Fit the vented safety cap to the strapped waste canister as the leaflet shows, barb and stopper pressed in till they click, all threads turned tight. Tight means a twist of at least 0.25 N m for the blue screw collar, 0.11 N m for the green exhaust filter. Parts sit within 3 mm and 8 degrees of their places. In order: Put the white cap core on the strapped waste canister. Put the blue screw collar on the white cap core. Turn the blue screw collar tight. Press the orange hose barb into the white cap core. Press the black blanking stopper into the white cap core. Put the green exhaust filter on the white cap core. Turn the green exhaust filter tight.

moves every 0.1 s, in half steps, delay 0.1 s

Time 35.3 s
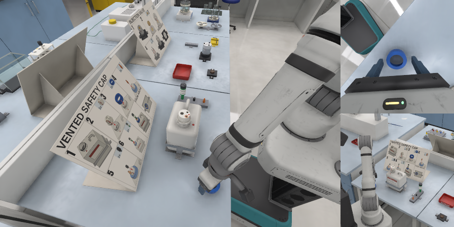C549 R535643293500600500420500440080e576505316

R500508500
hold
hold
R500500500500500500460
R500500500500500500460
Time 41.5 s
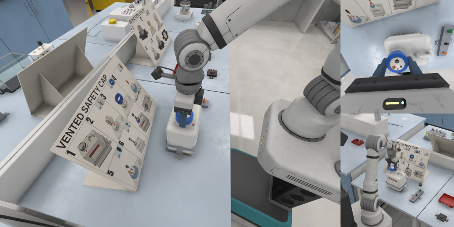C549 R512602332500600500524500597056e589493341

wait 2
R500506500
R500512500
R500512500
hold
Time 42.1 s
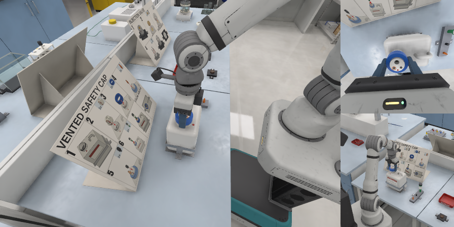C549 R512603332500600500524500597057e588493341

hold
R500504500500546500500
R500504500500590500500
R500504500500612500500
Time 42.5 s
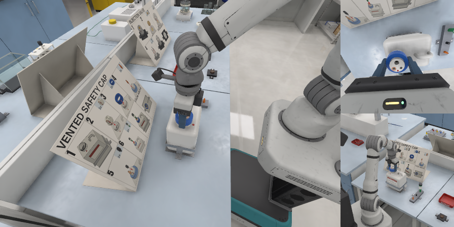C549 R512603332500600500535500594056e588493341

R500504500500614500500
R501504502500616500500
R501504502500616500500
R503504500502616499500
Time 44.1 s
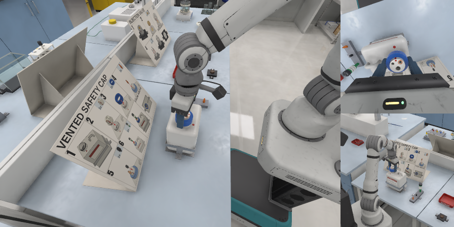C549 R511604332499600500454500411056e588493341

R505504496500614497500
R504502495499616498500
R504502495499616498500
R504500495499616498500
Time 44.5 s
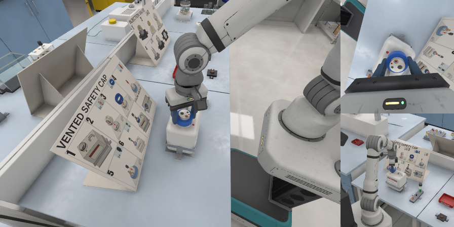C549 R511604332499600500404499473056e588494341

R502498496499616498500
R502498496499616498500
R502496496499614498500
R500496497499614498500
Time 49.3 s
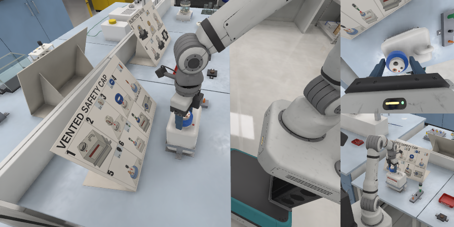C549 R512604332500600500547500588067e588494341

hold
hold
hold
R500500500500508500500
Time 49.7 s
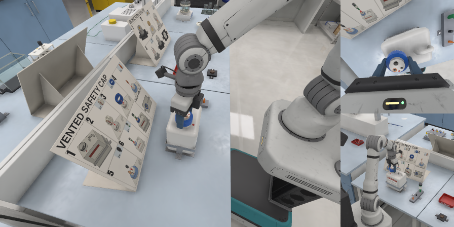C549 R512604332500600500547500589057e588494341

R500500500500544500500
R500500500500584500493
R500500500500604500504
R501500502500608500500
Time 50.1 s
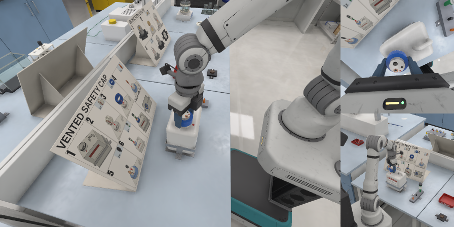C549 R512604332500600500577500564057e588494341

R501500502500610500500
R501500502502610499500
R502500503502610499500
R502500503502610499500
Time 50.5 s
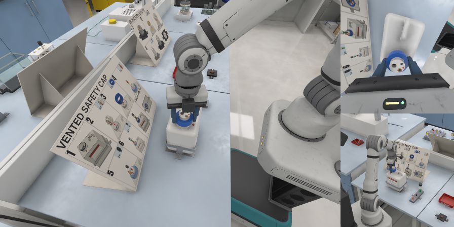C549 R511604332500600499600500500057e588494341

R504500502502610499500
R504500502502608499500
R504500502502608499500
R506500501502610499500
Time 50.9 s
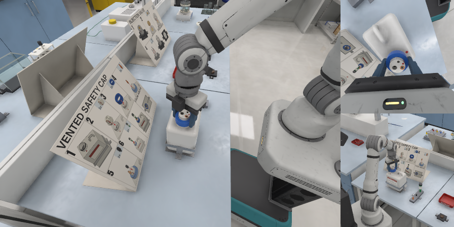C549 R511604332500600499571500429057e588494341

R506500501502610499500
R506500501502610499500
R507500500502608499500
R507500500502608499500
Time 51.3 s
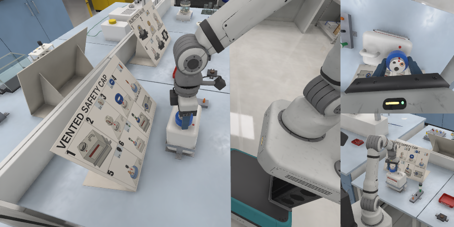C549 R511604332499600500500500400057e588494341

R506500498502610499500
R506500498500610497500
R506500498500610497500
R505500496500608497500
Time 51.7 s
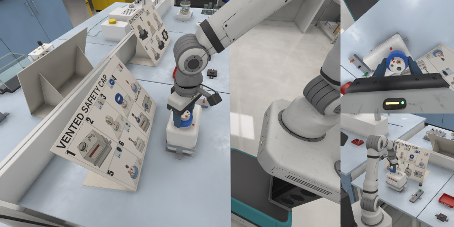C549 R511604332499600500429499429057e588494341

R505500496500608497500
R505500496500610497500
R504500495500610497500
R504500495499610498500
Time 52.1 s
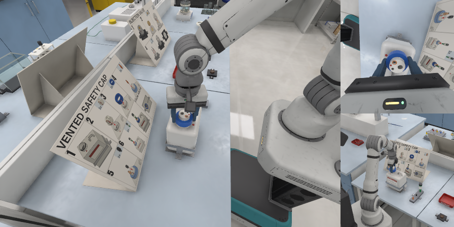C549 R511605333499600500400499510057e588494341

R502500496499608498500
R502500496499608498500
R502500496499610498500
R500500497500602500500
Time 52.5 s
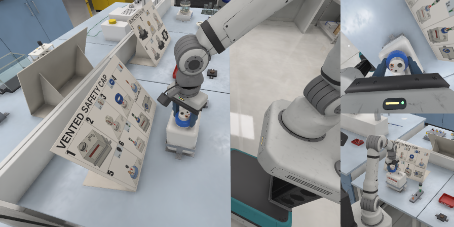C549 R512605333500600500429500570057e588494341

R500500497500566500500
hold
hold
hold
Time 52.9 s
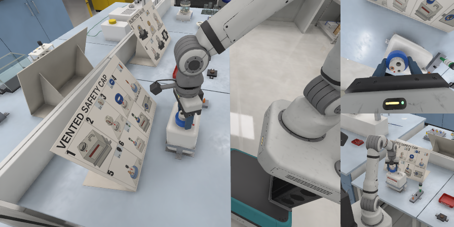C549 R512605332500600500471500596057e587494340

R499500498499500498511
hold
hold
hold
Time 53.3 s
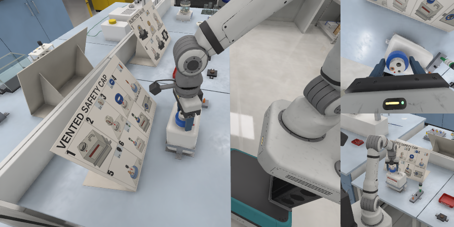C549 R512605332501600500471500596068e587494340

R502498499500476500500
R500498500500434500500
R500498500498402501500
R500500500498392501500
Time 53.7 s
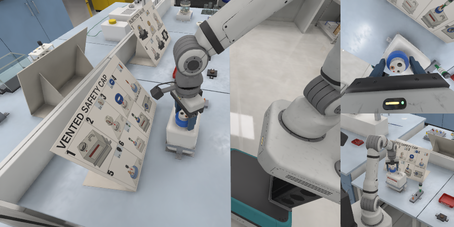C549 R512605332500600500436500577068e587494340

R500500500500392500500
R500500500500392500500
R500500500500390500500
R501500502500390500500
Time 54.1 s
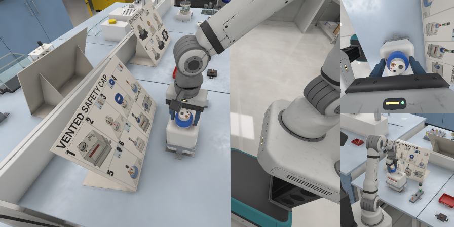C549 R512605332500600500402500519068e587494340

R500500500500390500500
R500500500499392498500
R500500500499392498500
R500500500500392500500
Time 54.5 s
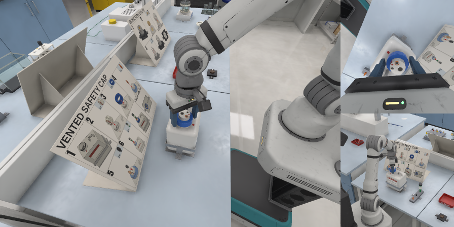C549 R512605332500600500417500444068e587494340

R500498500500390500500
R502498499500390500500
R500500500500390500500
R500500500500392500500
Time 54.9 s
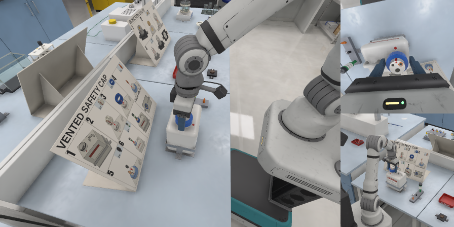C549 R512605332500600500481500402068e588494340

R500500500499392498500
R500500500499390498500
R500500500500390500500
R500500500500392500500
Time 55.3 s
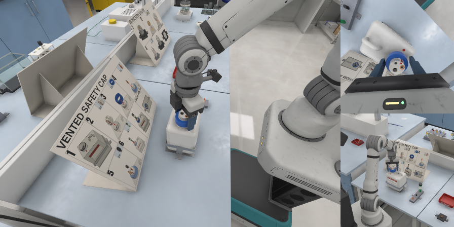C549 R512605332500600500556500417068e587494340

R500500500500392500500
R500500500500390500500
R501498502500390500500
R503498500500392500500
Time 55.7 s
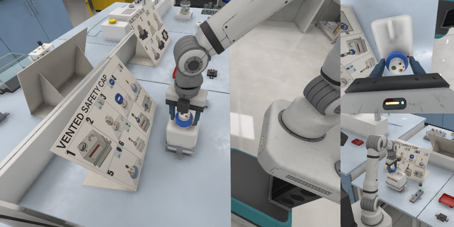C549 R512605332500600500598500481068e587494340

R500500500500392500500
R500500500499390498500
R500500500499414498500
R500500500498456501500
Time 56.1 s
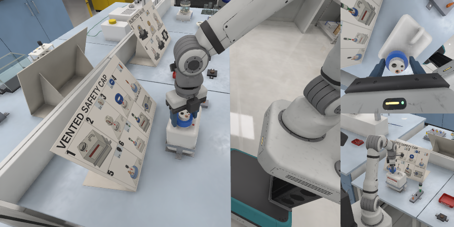C549 R512605332500600500583500555068e587494340

hold
hold
R500500500500500500485
hold
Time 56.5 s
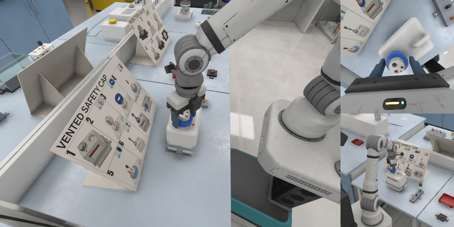C549 R512605332500600500577500564068e588494341

hold
hold
R501500502500502500493
hold
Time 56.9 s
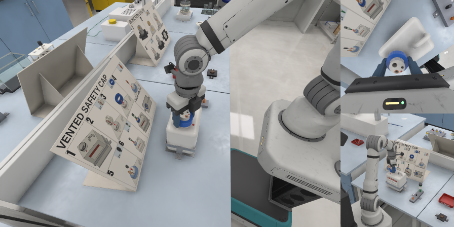C549 R511605332500600500577501564057e587494341

R501500502502524499500
R501500502502568499500
R501500502500600500500
R501500502500612500500
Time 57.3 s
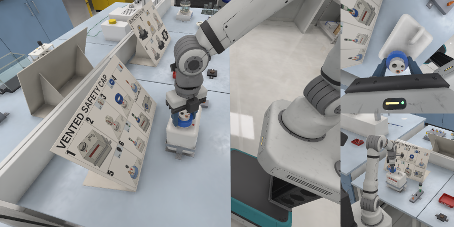C549 R511605332500600500593500537056e587494341

R503500500502614499500
R503500500502614499500
R504500502500614500500
R504500502500614500500
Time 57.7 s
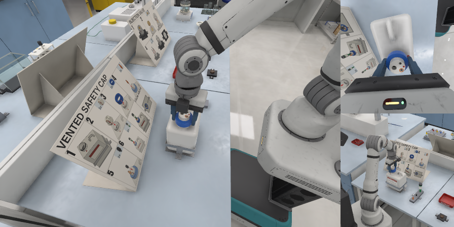C549 R511605332499600500587500450057e587494340

R504500502502614499500
R504500502502614499500
R506500501502614499500
R506500501502614499500
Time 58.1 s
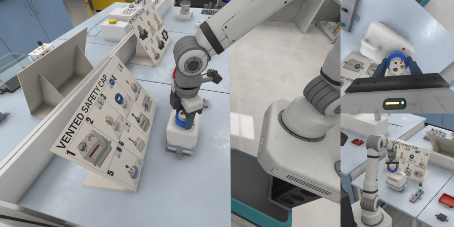C549 R511605332499600500533500406056e587494340

R504500499502614499500
R504500499500614500500
R504500499500614500500
R506500498500614500500
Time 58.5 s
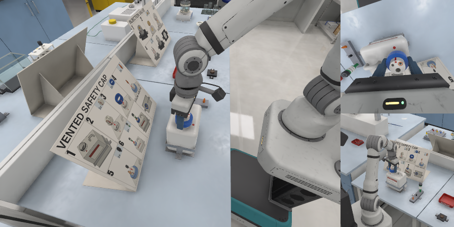C549 R511605332499600500445500416056e587494341

R506500498500614500500
R505500496500614500500
R503500498500614500500
R503500498500614500500
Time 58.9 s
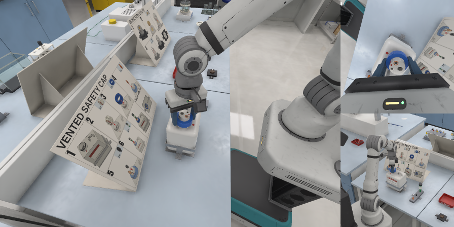C549 R511605332500600500404500472056e587494340

R503500498500614500500
R503500498500614500500
R503500498500600500500
R502500496500576500500
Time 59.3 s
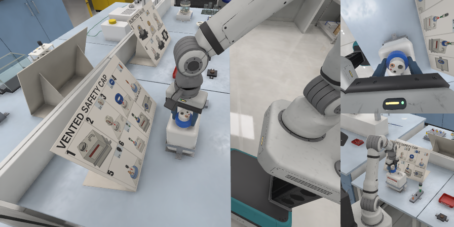C549 R511605332500600500413500550056e587494341

R500500497500558500500
R500500497500552500500
R500500497500542500500
hold
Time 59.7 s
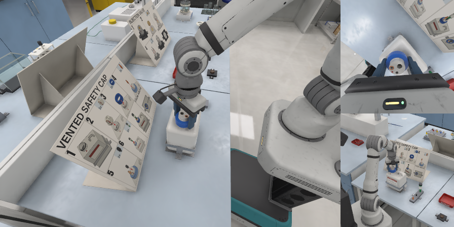C549 R511605332500600500441500581058e587494340

R503498500500512500500
hold
hold
R502498499500504500511
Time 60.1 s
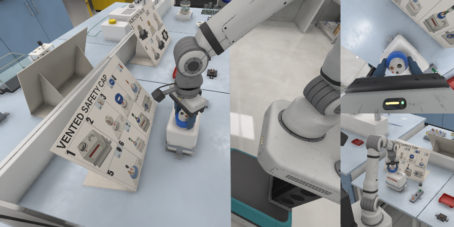C549 R511605332500600500444500583057e587494340

hold
hold
hold
hold
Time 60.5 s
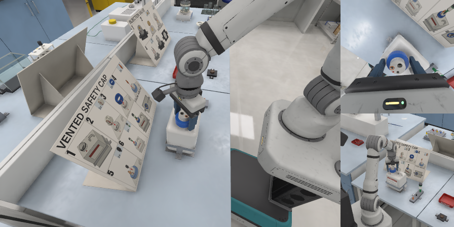C549 R512605332500600500445500583068e587494340

hold
R500480500
R501456502500500500497
R505434504498500501500
R511428509496502505500
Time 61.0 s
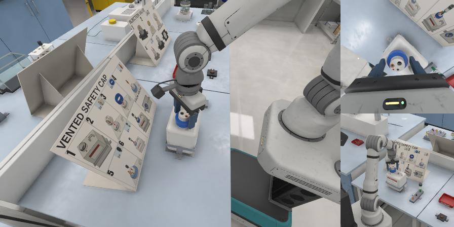C549 R512601332500600500445500584068e589493341

R530454521491508514486
R547486535486512522474
R556506543484512526500
R554512547485512528483
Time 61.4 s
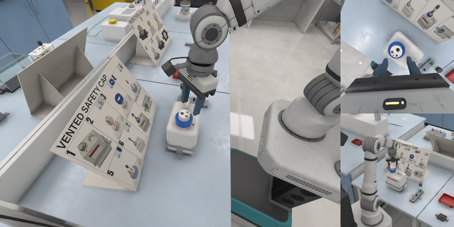C549 R517592336490599494449500586048e603488344

R551522554485508528500
R547532562487504527497
R540542572489500523500
R533548577490496520500
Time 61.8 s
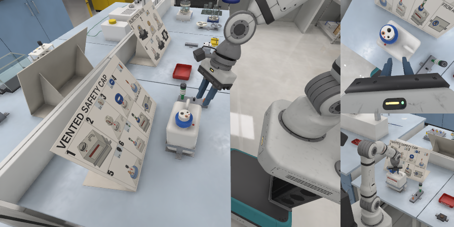C549 R528596347470594484454500589028e618485346

R530552579491492519500
R529554581491492519500
R527550579490492520500
R530544579488496521500
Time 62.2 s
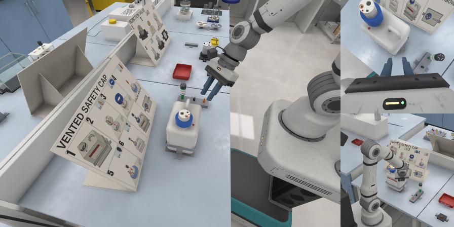C549 R534607364458588476451500587028e614486352

R533536577489500523500
R538532576488502524500
R535532573486504525500
R533534570486506525500
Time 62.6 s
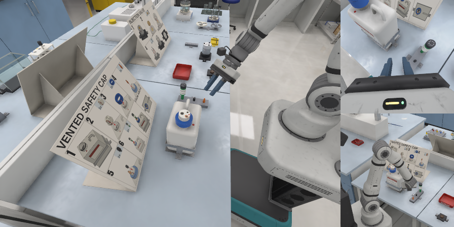C549 R541615380445577468450500587028e607490367

R520546552490506520500
R507554530493504515500
R494550509
R491536501
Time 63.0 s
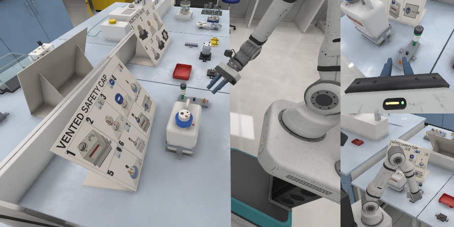C549 R545624391433565464453500588028e602498387

R495518496
hold
hold
R500498500
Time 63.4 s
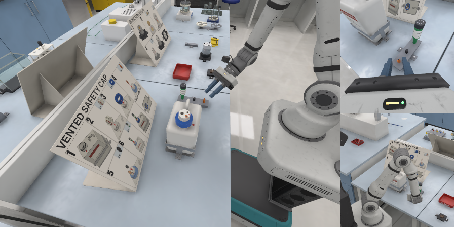C549 R544629392433565464453500588028e598502392

hold
hold
hold
R492512499
R484524499
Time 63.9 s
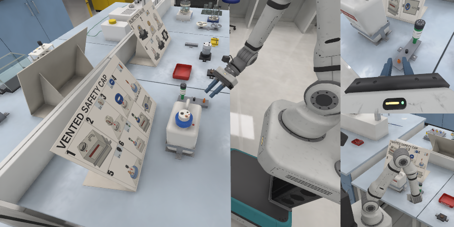C549 R544629392433565464453500588028e598502392

R480532497
R485532493
R490530493
R492526496
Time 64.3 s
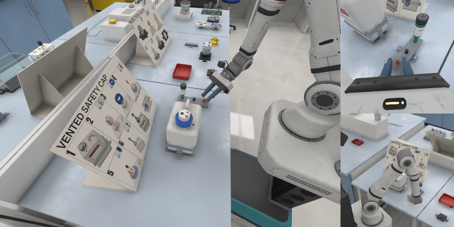C549 R541635391433565464453500588028e593506396

R495516496
hold
hold
hold
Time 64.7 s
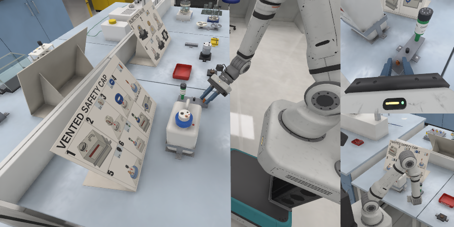C549 R540638390433565464453500588028e590509398

hold
R500498500500500500472
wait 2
R502500499
hold
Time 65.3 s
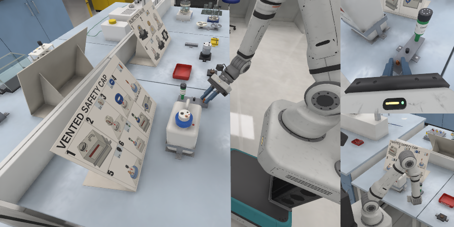C549 R540638390433565464453500588016e590509398

hold
hold
hold
R502482499
R499464496
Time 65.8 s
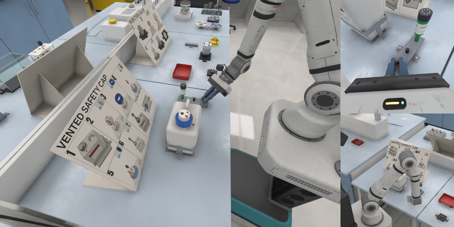C549 R540638390432564464453500588011e590509398

R494448485
R487442472502498499500
R480432455502498496500
R477422440502498496500
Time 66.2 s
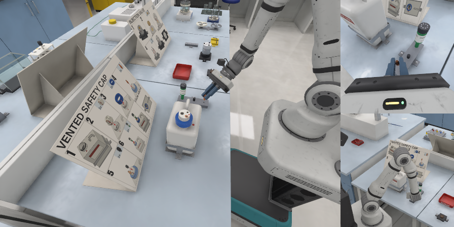C549 R539629387433565464453500588011e594502388

R474416430502498496500
R473416428502494496500
R477420423502490499500
R480424418498484501500
